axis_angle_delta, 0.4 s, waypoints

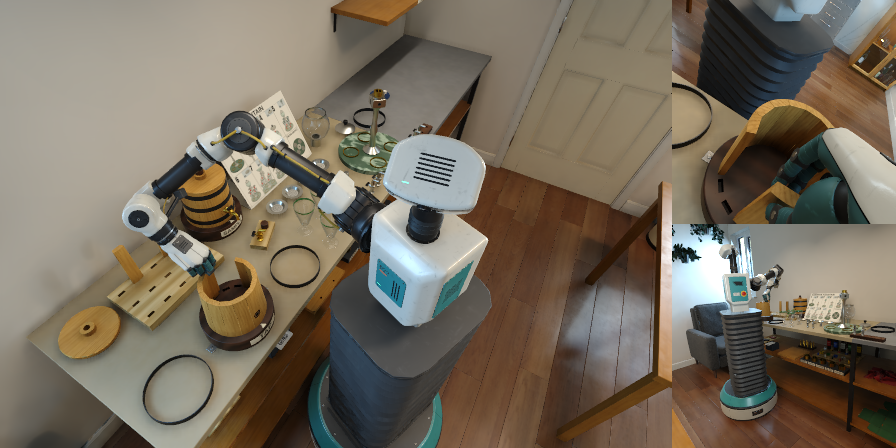R 363 -415 1005, -13 -9 -99, -39 92 -3, 9, tips 16 35 124, 21 59 125, 3 59 125, -10 40 66, -22 39 60. Base. Camera 491 276 1857, -44 -51 -74, -78 63 3

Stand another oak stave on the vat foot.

position: -0.1 0.1 -0.5; rotation: 0.09 -0.99 -0.10 0.1; gripper: 0.0; thumb: 0.0 1.2 -0.4; index: 0.0 -0.7 -0.2; middle: 0.0 -0.4 -0.2; little: 0.0 0.0 -0.1
base: 0.0 0.0 0.0
